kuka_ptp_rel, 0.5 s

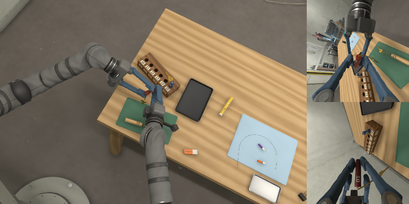R joints 68 34 -79 89 -149 27 133, 742 -22 195, 72 60 -35, -41 -5 -91, 16. L joints 48 15 -27 80 -129 77 -129, 702 -2 221, 37 -83 -43, -50 21 -84, 36. Camera 270 -279 1286, 36 19 -91, 72 -68 14

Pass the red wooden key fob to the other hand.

R: GRIP(0.0)
L: PTP_REL {A1 -0.07, A2 -0.14, A3 0.19, A4 0.02, A5 -0.25, A6 0.19, A7 -0.09}
